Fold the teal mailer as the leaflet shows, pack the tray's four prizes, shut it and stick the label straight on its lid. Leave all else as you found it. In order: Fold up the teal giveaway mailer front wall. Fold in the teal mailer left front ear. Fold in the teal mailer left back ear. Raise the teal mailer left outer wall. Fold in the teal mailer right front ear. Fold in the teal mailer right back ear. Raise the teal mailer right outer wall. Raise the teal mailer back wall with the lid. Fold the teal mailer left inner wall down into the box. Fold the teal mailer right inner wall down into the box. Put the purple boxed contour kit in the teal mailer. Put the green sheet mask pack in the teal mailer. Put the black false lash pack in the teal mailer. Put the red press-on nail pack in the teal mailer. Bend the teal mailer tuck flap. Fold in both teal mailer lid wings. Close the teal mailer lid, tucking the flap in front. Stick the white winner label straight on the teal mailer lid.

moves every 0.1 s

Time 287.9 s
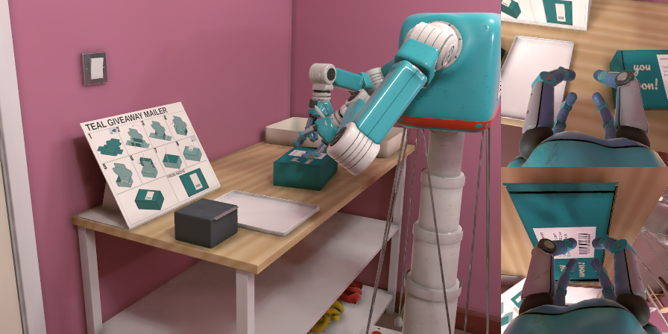C516 R559601697498600495540497408035t500476623i524500623m500524623r476500623e614563744 L540597638429564528483445582040t500527623i527500623m500474623r473500623e561576553

R505484543496500502500
R505488546496500502500
R505489544496500501500
R505490539496500501500
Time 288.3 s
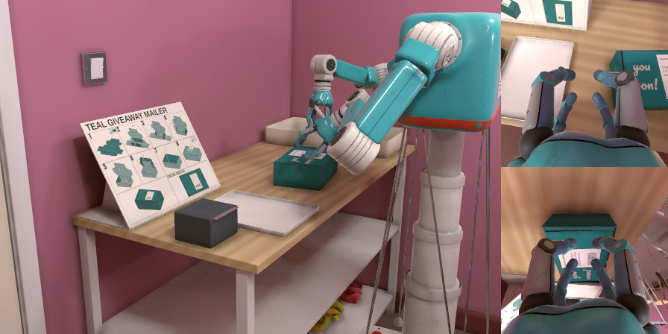C516 R560596714496599490540492409035t500476623i524500623m500524623r476500623e623560758 L540597638429564528483445582040t500527623i527500623m500474623r473500623e561576553

R504491536497500501500
R504492532497500501500
R503493526498500501500
R503495521498500501500
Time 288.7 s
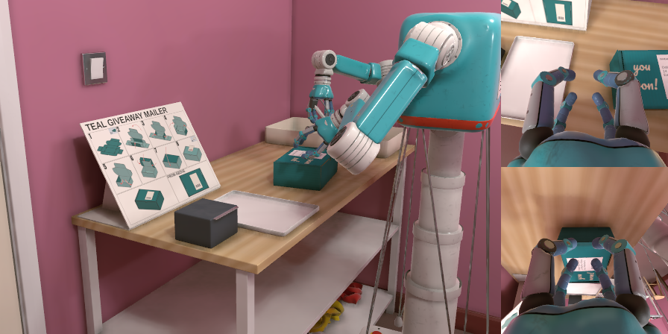C516 R562593730494599485540488409035t500476623i524500623m500524623r476500623e629557765 L540597638429564528483445582040t500527623i527500623m500474623r473500623e561576553

R502496514
R501497506
hold
hold
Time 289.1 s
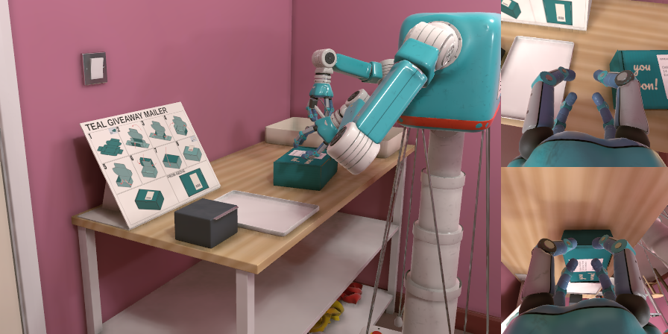C516 R562592732494599484541488409035t500476623i524500623m500524623r476500623e631556767 L540597638429564528483445582040t500527623i527500623m500474623r473500623e561576553

hold
R501499500
hold
hold
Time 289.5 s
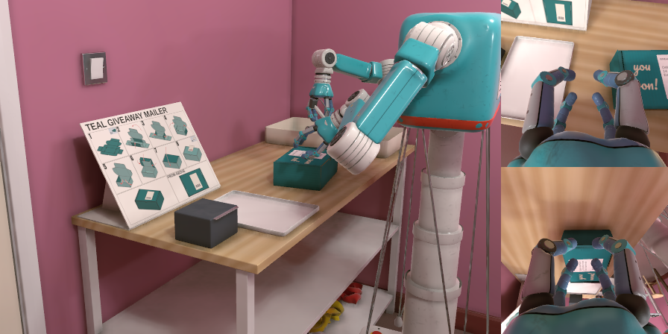C516 R562593732494599484541488409035t500476623i524500623m500524623r476500623e631556767 L540597638429564528483445582040t500527623i527500623m500474623r473500623e561576553

hold
hold
hold
hold
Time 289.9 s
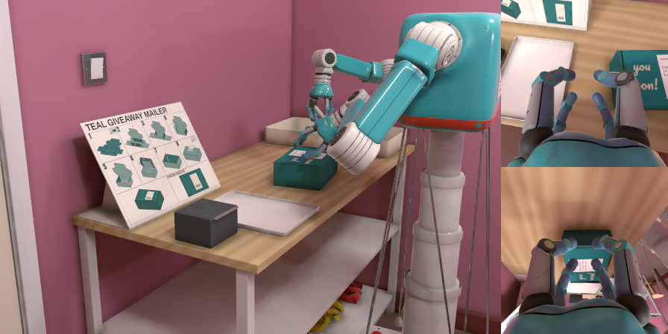C516 R562593732494599484541488409035t500476623i524500623m500524623r476500623e631556767 L540597638429564528483445582040t500527623i527500623m500474623r473500623e561576553

done
